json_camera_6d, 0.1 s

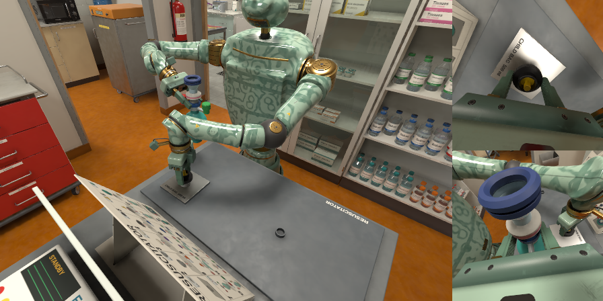R -118 -175 822, 68 73 -10, -60 47 -64, 45. L -149 89 807, -2 79 61, 22 -59 78, 57. Base. Camera 625, 2 -79 -61
{"right": {"position": [-0.118, -0.175, 0.822], "rotation": [0.418, -0.496, -0.761, -0.605, 0.473, -0.641], "gripper": 0.045}, "left": {"position": [-0.149, 0.089, 0.807], "rotation": [-0.976, -0.145, 0.162, 0.216, -0.590, 0.778], "gripper": 0.057}, "base": [0.000, 0.000, 0.000]}

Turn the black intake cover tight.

{"right": {"position": [-0.118, -0.175, 0.821], "rotation": [0.417, -0.497, -0.761, -0.605, 0.474, -0.640], "gripper": 0.039}, "left": {"position": [-0.150, 0.096, 0.812], "rotation": [-0.978, -0.136, 0.157, 0.208, -0.596, 0.776], "gripper": 0.047}, "base": [0.000, 0.000, 0.000]}
